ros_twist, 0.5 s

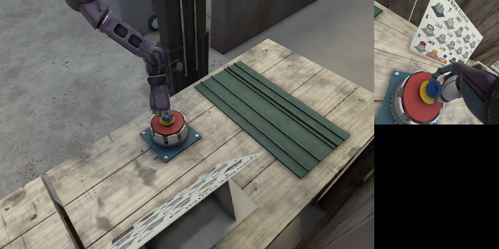R 325 -413 125, -1 1 -100, 85 -53 -1, 9, tips -2 24 105, 26 53 105, 5 38 59, -9 34 52, -18 33 47. Base. Camera 842 -694 792, -51 36 -78, 63 78 -5

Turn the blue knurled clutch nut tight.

twist: {linear: {x: 0.000, y: 0.000, z: 0.000}, angular: {x: 0.00, y: 0.00, z: 0.00}}
gripper: {position: 0.001}
thumb: {thumb_x: 0.013, thumb_y: -0.004, thumb_z: -0.005}
index: {index_x: -0.011, index_y: 0.004, index_z: -0.001}
middle: {middle_x: 0.000, middle_y: 0.000, middle_z: 0.000}
ring: {ring_x: 0.000, ring_y: 0.000, ring_z: 0.000}
little: {little_x: 0.000, little_y: 0.000, little_z: 0.000}
cmd_vel: {linear: {x: 0.000, y: 0.000}, angular: {z: 0.000}}
